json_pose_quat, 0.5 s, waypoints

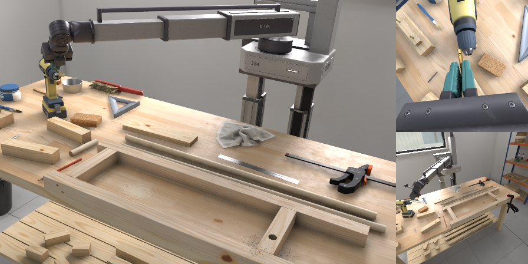R 675 -622 264, -32 -56 -76, -87 49 0, 6. Camera 1732 516 740, -80 -41 -44, -48 88 5
{"arm": {"position": [0.675, -0.622, 0.264], "rotation": [0.298, 0.474, -0.810, 0.173], "gripper": 0.006}}

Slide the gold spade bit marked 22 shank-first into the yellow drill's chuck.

{"arm": {"position": [0.671, -0.624, 0.264], "rotation": [0.298, 0.473, -0.810, 0.174], "gripper": 0.000}}
